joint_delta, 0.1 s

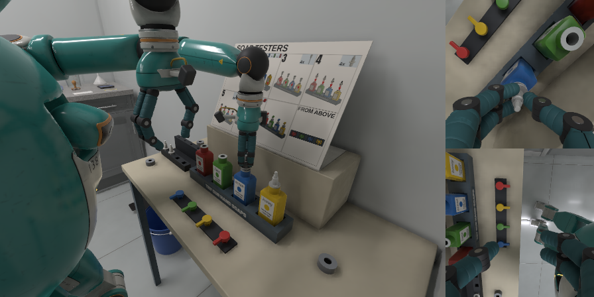R joints 122 67 -86 132 -63 79 70, 294 -122 275, -1 0 -100, -96 -29 1, 49, tips 0 -33 145, 12 32 147, -12 32 146. L joints 105 13 -82 58 -80 84 118, 490 -104 159, -2 -1 -100, 61 79 -2, 3, tips 0 11 146, 12 -8 147, -12 -9 147. Torso joints 480. Base. Camera 205 -490 427, 43 78 -44, 87 -48 0

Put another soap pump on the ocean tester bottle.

R500500500500500500500501t500500500i500500500m500500500 L496498498500497496500497t500496499i500504499m500503499 B500500500
